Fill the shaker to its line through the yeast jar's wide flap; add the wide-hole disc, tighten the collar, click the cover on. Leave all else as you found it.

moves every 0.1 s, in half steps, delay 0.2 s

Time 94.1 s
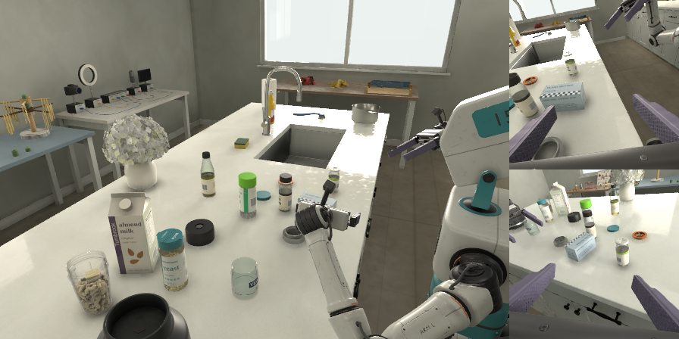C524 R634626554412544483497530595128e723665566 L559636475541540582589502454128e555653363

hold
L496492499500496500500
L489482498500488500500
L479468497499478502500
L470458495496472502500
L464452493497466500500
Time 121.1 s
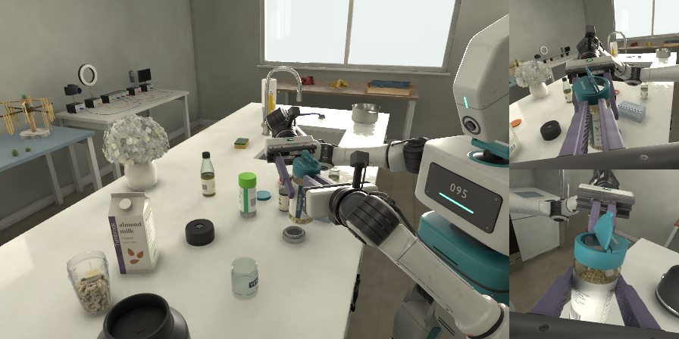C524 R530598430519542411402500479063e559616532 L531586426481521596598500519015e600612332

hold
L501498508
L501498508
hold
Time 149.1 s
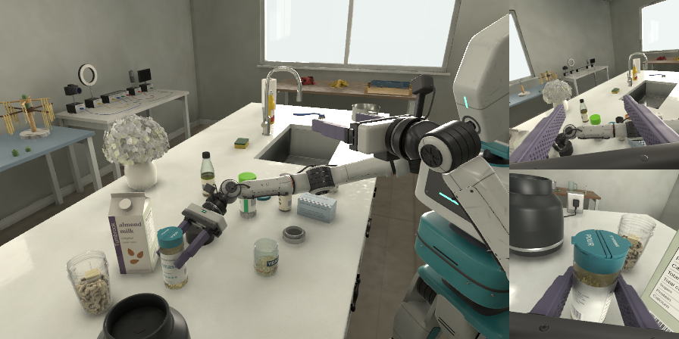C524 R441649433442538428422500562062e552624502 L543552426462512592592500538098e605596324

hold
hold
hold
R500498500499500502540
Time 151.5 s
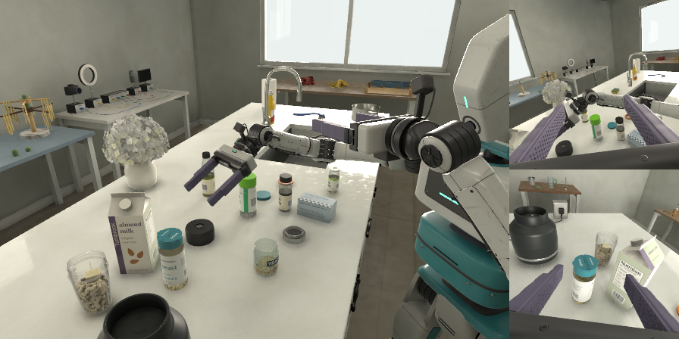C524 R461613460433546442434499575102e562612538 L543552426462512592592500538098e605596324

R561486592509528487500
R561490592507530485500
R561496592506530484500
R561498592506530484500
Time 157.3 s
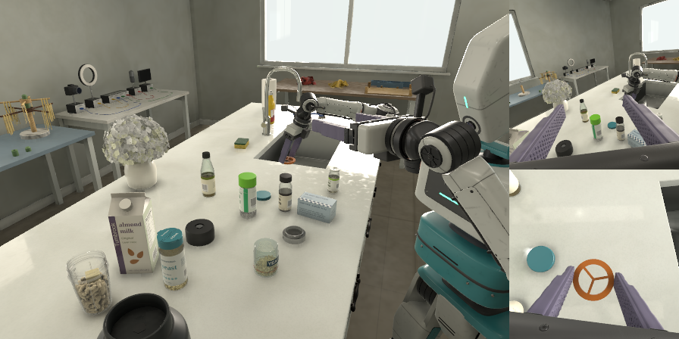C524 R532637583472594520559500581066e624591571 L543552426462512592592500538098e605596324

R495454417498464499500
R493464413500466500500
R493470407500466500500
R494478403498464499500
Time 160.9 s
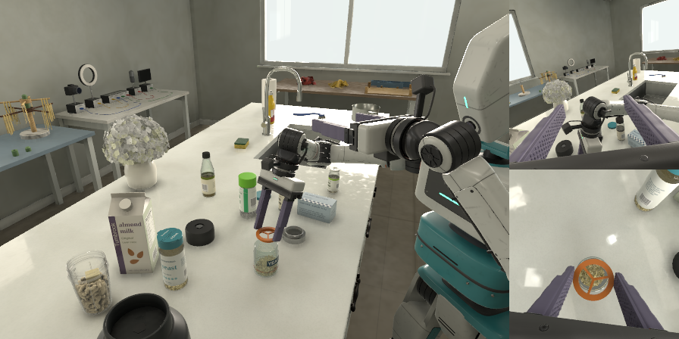C524 R506641449474594479435500576066e554610524 L543552426462512592592500538098e605596324

R500520500
R500518500
hold
hold
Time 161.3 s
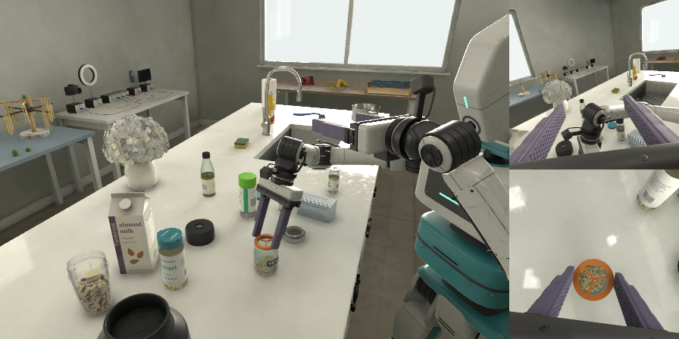C524 R506646448474594478435500576066e555612524 L543552426462512592592500538098e605596324

hold
hold
R500500500501500498531
hold
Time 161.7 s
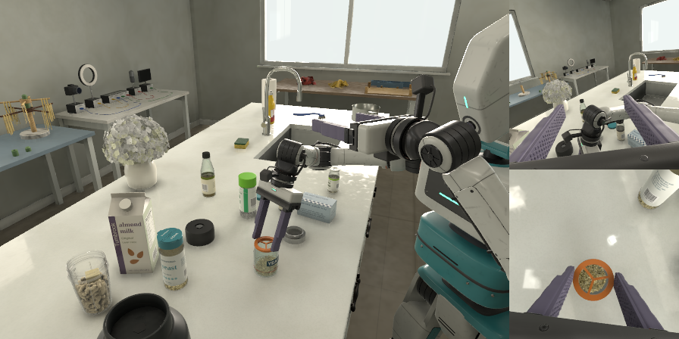C524 R506647448474594478435500576066e555613525 L543552426462512592592500538098e605596324

hold
hold
hold
hold
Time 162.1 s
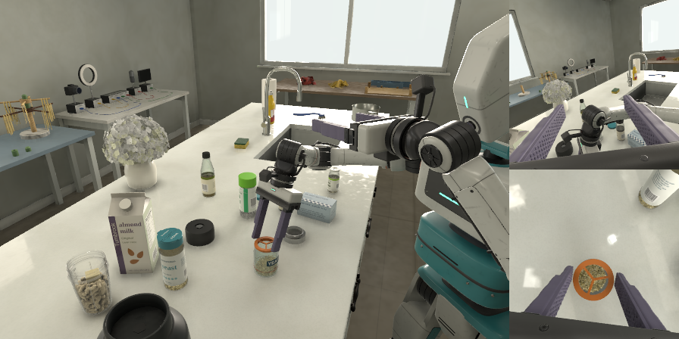C524 R506647448475594479435500576081e555613524 L543552426462512592592500538098e605596324

R500496500
R503480503
R506460505
R509444511502496501500
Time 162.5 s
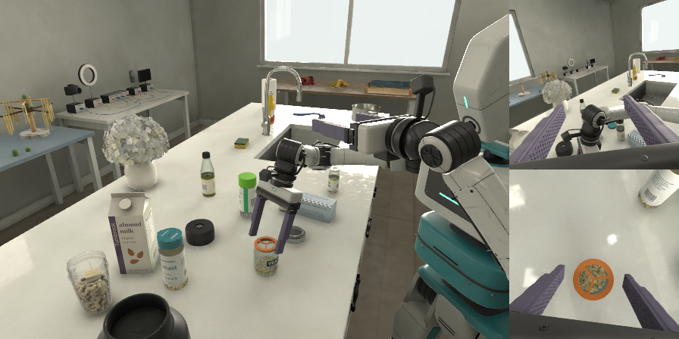C524 R506647449475594479435500576097e555613524 L543552426462512592592500538098e605596324

R515438516504492501500
R523460522511488502500e499462507
R528492529517482502503e509468521 Le505496497
R531514537520476499500e510482525
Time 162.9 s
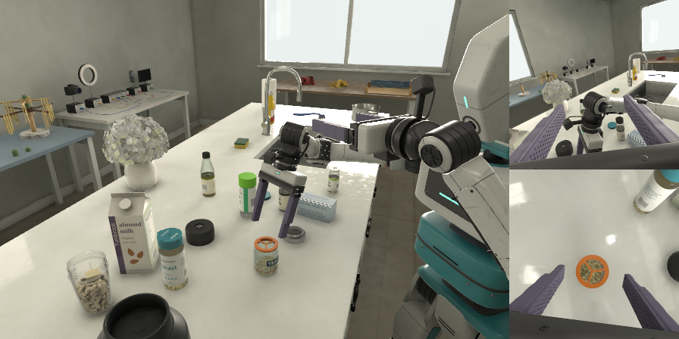C524 R508635451474595480432497573097e554608524 L543552426462512592592500538098e605596324

R533524541520470499504e514480530
R533528541518468497500e517488533 L500502500500500500500
R532522543518468494505
R532522543516468493500
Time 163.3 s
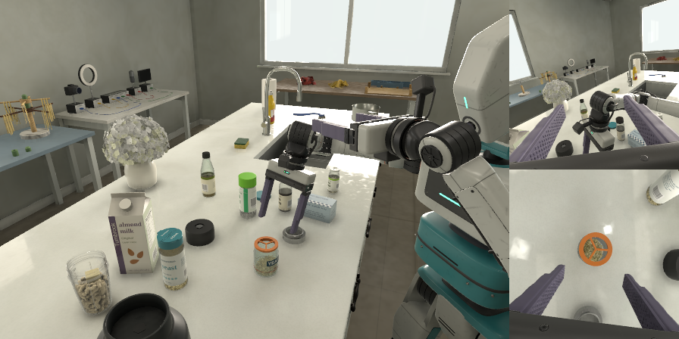C524 R515638460477597489419487557100e556602530 L543552426462512592592500538098e606595324

R529520543515468492500
R528516545512466492500
R526514543511466491500
R526514543509466489500
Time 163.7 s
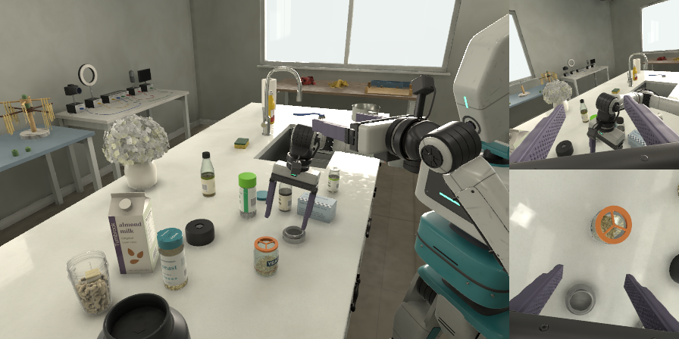C524 R522642469484599496407486533102e560602536 L543552426462512592592500538098e606595324

R525512545506466490503
R523510546505466491500
R523510544505464491500
R523508541505466491500
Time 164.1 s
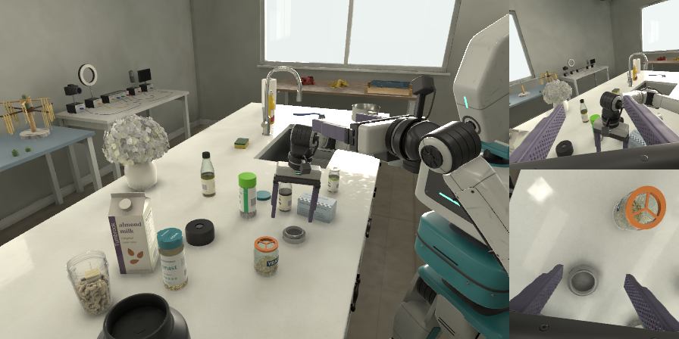C524 R528645479491600498401491507102e565603543 L543552426462512592592500538098e606595324

R520508538503470490500
R515506531502476491500
R510502522501484496500
R504500511501492498500
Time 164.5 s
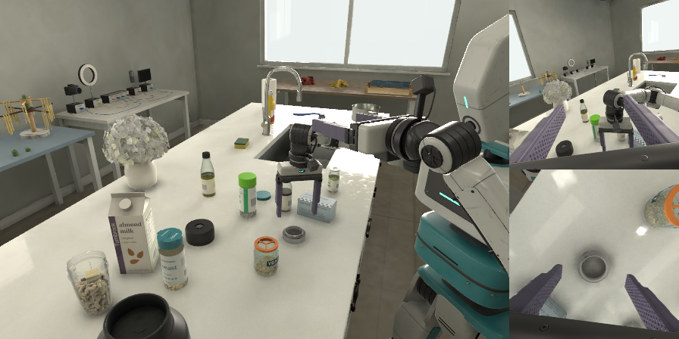C524 R533647488499600500402499482105e570603549 L543552426462512592592500538098e606595324

hold
hold
R498518499
R497538497
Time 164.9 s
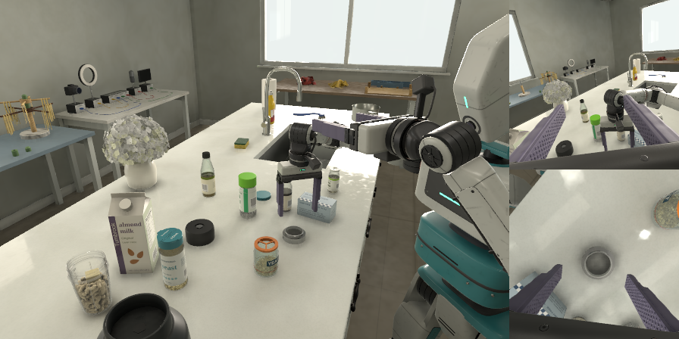C524 R533647490500600500403500476105e572603550 L543552426462512592592500538098e606595324

R493560496498500499500
R490570497
R491566498
R496554499
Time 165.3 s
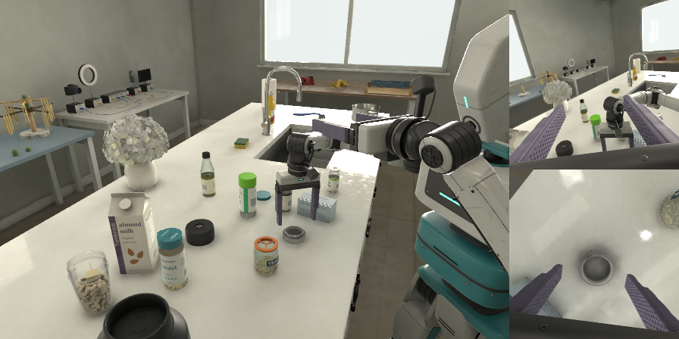C524 R532657489501600500403501476105e572605551 L543552426462512592592500538098e606595324

R498544499
R500534500
R500518500
hold
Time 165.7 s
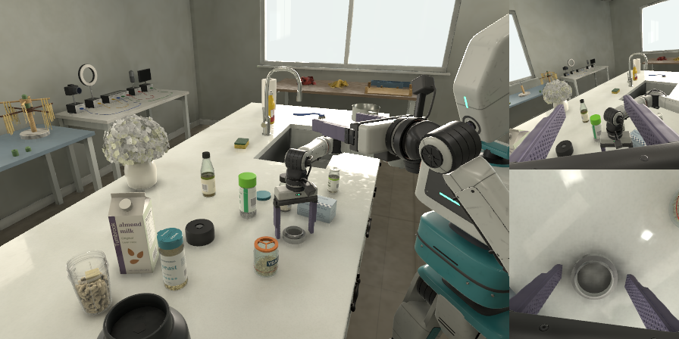C524 R531669489501600500403500476105e573609551 L543552426462512592592500538098e606595324

R500500500
hold
R500500500500500500460 L499502502
L492516503
L484534507498500499500
L475556510496500499500
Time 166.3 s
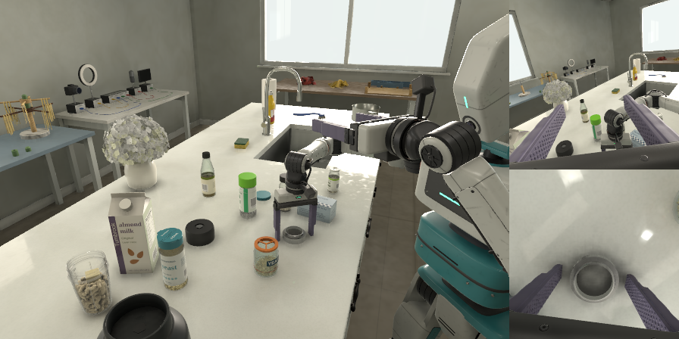C524 R531670489500600500403500476105e573610551 L543552426462512592592500538098e606595324

L467574514494498498500
L463586516494498498500
R500496500 L462590517494498498503
R500482500 L463590518493496496500
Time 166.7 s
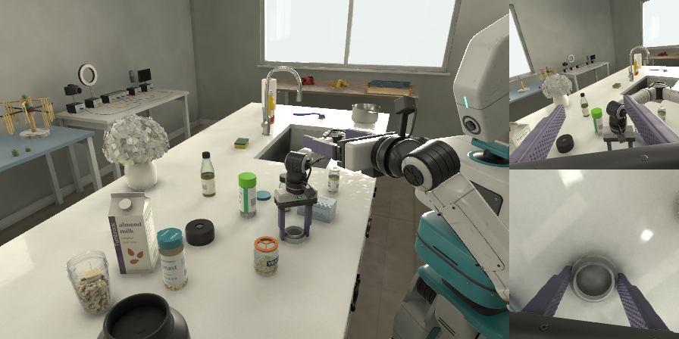C524 R531670489500600500403500476075e573610551 L537564428462515591592500539098e605601325

R500464500 L464590517493496496500
R500442500 L466592515494496498500
R500430500 L466594515494496498500
R500440500e493476496 L467592517494496498500
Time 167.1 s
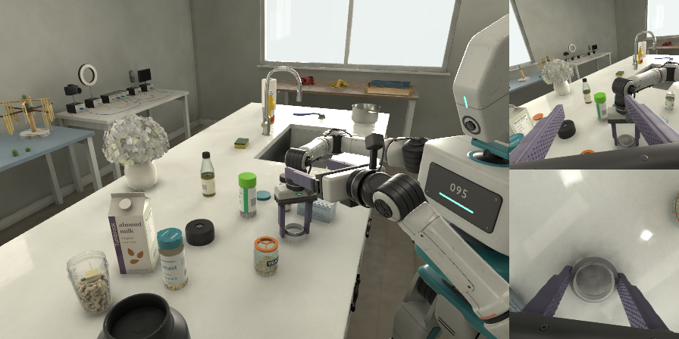C524 R531666489500600500403500476075e573609551 L529584432460521589591500541101e603609327

R500458500e492484493 L467592517493494496503
R500478500e495494496 L469592515493494496500
L470592516494494498500
L469596515494494498500
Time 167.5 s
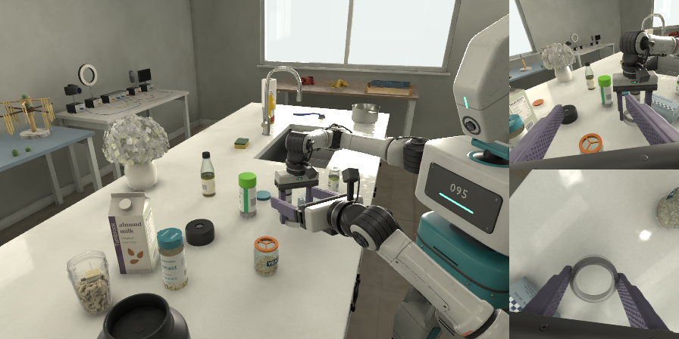C524 R531653489500600500403500477075e571605550 L522604436458525587590500544104e602616331

L471592515494494498500
L473588513494492495500
L477580512495494496503
L482560508496494499500
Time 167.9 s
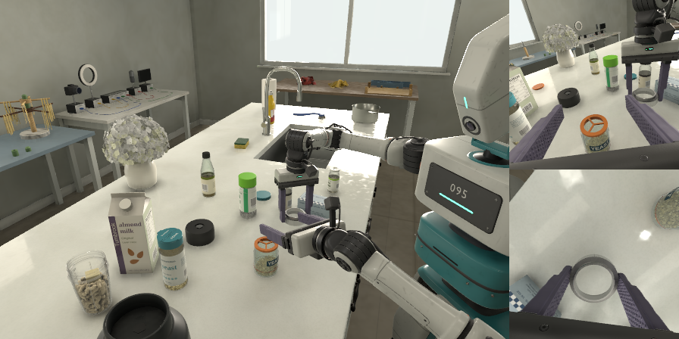C524 R531653489500600500403500476075e571604550 L515625439455530584588500547104e601624335

L489542506
L495520503498498499500
hold
hold
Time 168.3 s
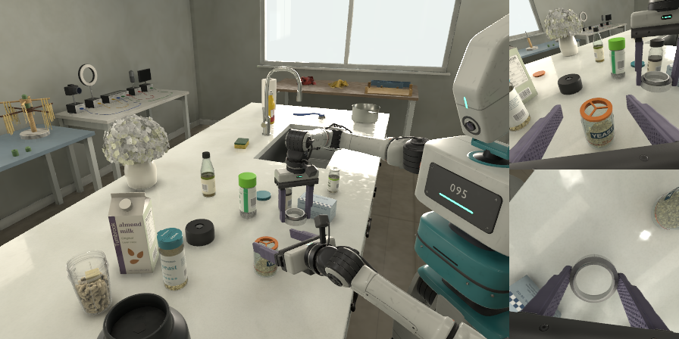C524 R531653489500600500403500476075e571604550 L511639442452533581586500551107e600628339

hold
hold
L500500500
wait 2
L495512509
L491528516
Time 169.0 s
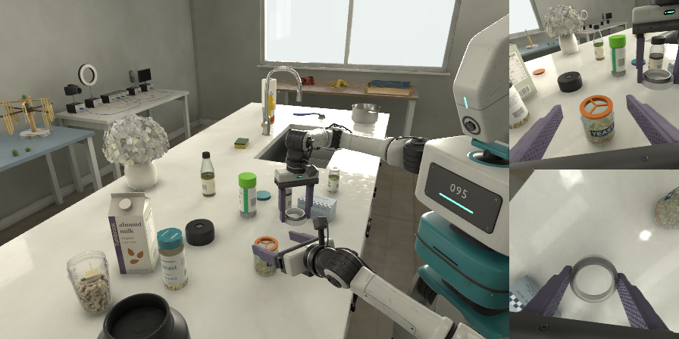C524 R531653489500600500403500476075e571604550 L511640442452534581586500551107e600629339

L488544526
L483554533
L483558535
L484554531
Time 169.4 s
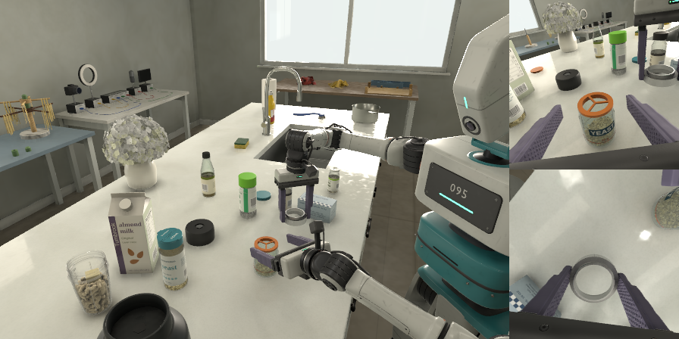C524 R531653489500600500403500476075e571604550 L509645445452534581586500551107e599631343

L485544527
L487538521
L490530518
L491526513
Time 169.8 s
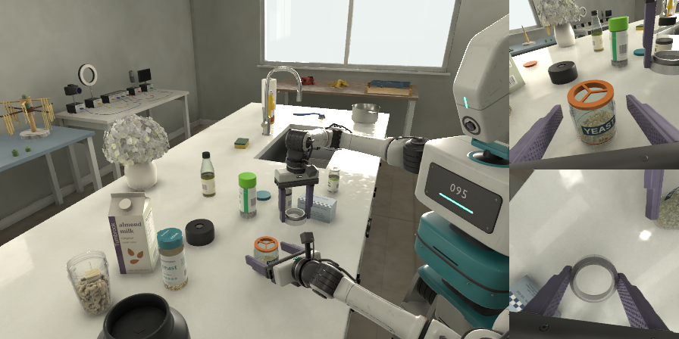C524 R531653489500600500403500476075e571604550 L505657452452534581586500551107e598637352

L495514506
hold
hold
R497496495500492500500 L500500500500500500460
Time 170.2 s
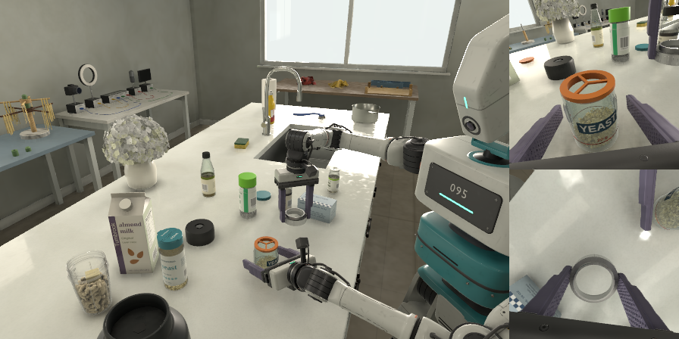C524 R531653489500600500403500476075e571604550 L504663455452534581586500551107e597640357

R494492489500484500500 L500500500500500500460
R490488484500476500500 L500500500500500500460
R489486480500470500500 L500500500500500500461
R487484475500466500500
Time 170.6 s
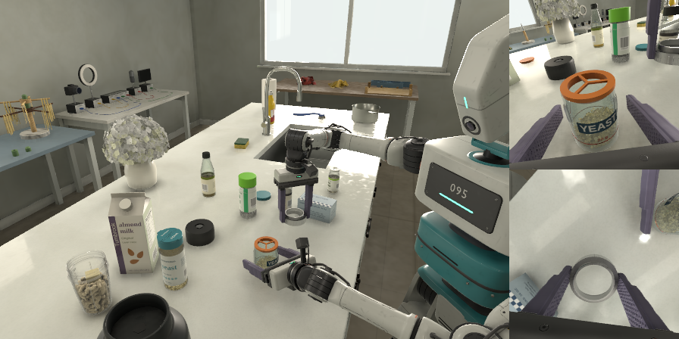C524 R531652488500600500404500471075e570604549 L504663455452534581586500551101e597640357

R485484474502464501500e478486476
R484484473502462501500e480478477
R484484473500462500500e481482479
R484484473497464500500e484480479 Le500500500
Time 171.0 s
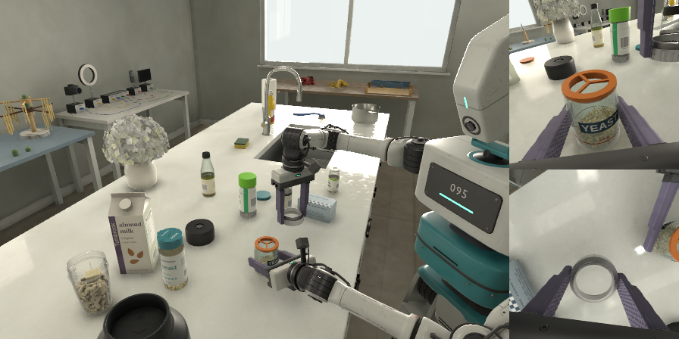C524 R528648483500600500415500447075e565603544 L504663455452534581586500551070e597639357

R484484473499464502500e486480480
R484484473500464500500e484482476
R482484472500464500500e484474473
R482484472500464500500e485478474
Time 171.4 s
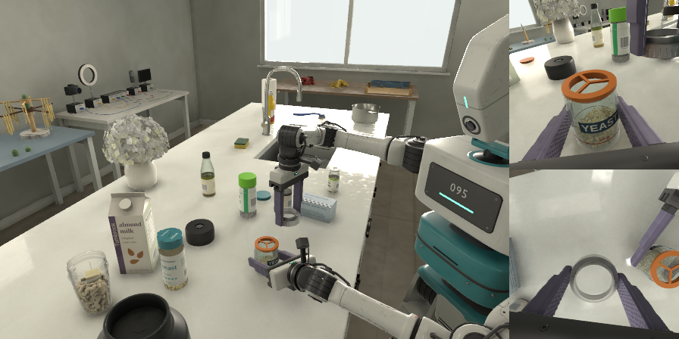C524 R524645477500600500434500425075e562598539 L504663455452534581586500551070e597639357

R482484472499464502500e484484470
R481486470499462502500e485486471
R479486469500462500500e485476466
R479486469502464501500e484476463
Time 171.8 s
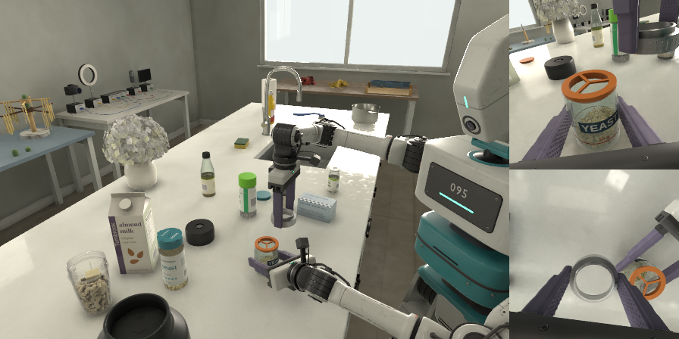C524 R520641470500600500457500410075e558594532 L504663455452534581586500551070e597639357

R479486469500464503500
R478486468499464502500
R476486466500464500500
R476488464500464500500
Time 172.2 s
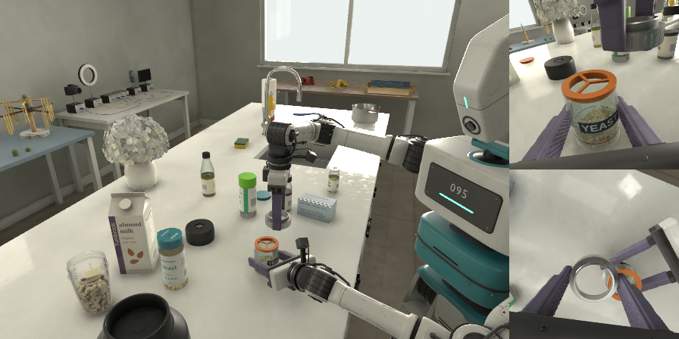C524 R516638463500600500485500401075e555590525 L504663455452534581586500551070e597639357

R474490462499464502500
R475492465499464502500
R476496469502468501500
R483508477502478501500
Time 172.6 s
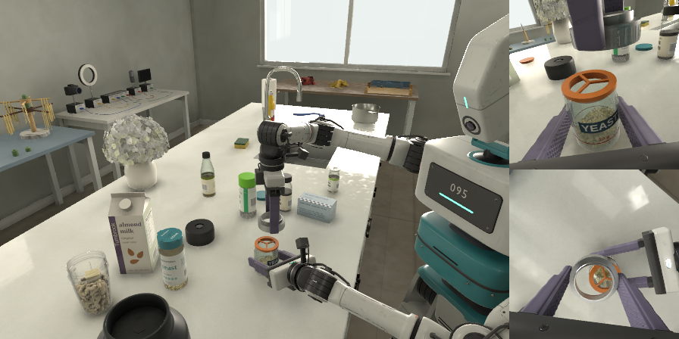C524 R510636456501600500513500401075e551588515 L504663455452534581586500551070e597639357

R489518485499486502500
R495514493
hold
hold
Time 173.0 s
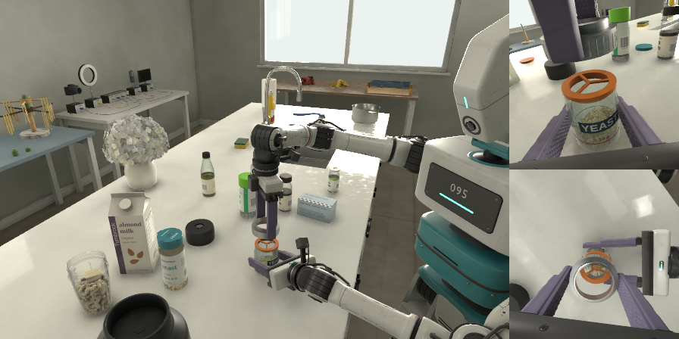C524 R506637450500600500531500405075e550589509 L504663455452534581586500551070e597639357

hold
R504514501501500498500
R506530500
R503534500
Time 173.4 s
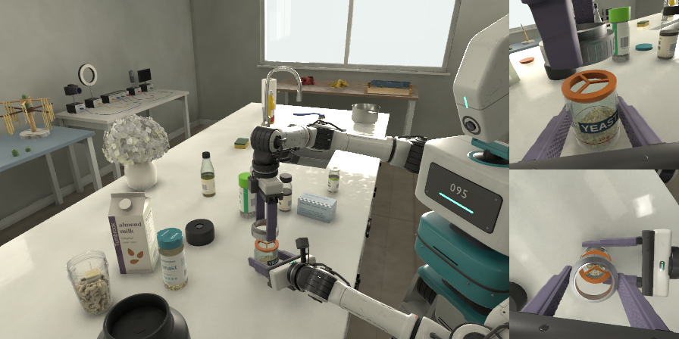C524 R506638450500600500531500405075e550589509 L504663455452534581586500551070e597639357

R502530501
R502526501
R500522500
R500520500
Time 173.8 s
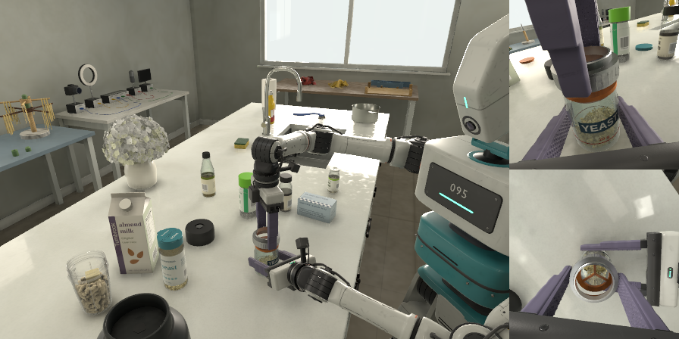C524 R507645450501600500531500405075e550592510 L504663455452534581586500551070e597639357

R500520500
R502522501
hold
hold
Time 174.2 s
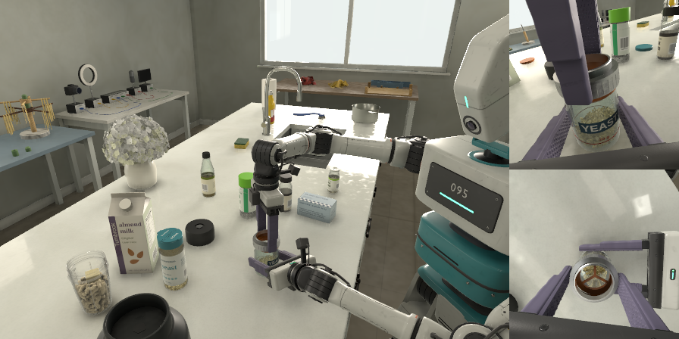C524 R507647450500600498532498405075e550593511 L504662455452533581586500551070e597640357

R499510504
R500502503
R500490500
R501480498
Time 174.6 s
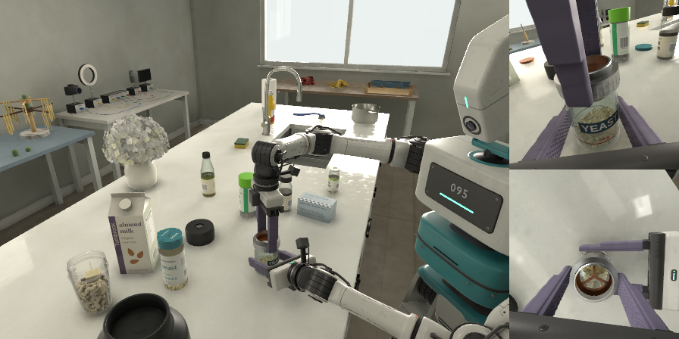C524 R507648450501600500531499405075e550594511 L504663455452534581586500551070e597640357

R503486497
R503496497
hold
hold
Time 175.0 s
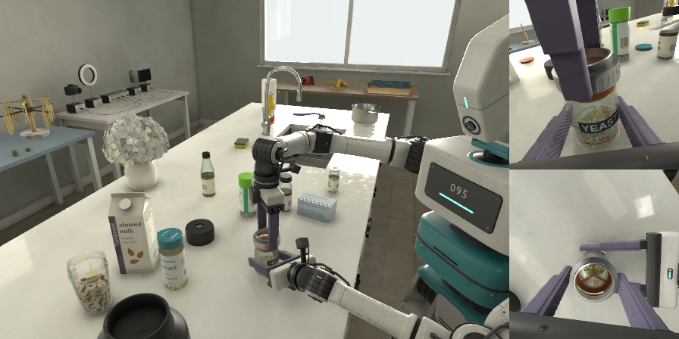C524 R507645450500600500531500405075e550592510 L504663455452534581586500551070e597640357

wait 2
R499502502
R499504502
R499508502
R500508500500506500500
R500508500500512500500
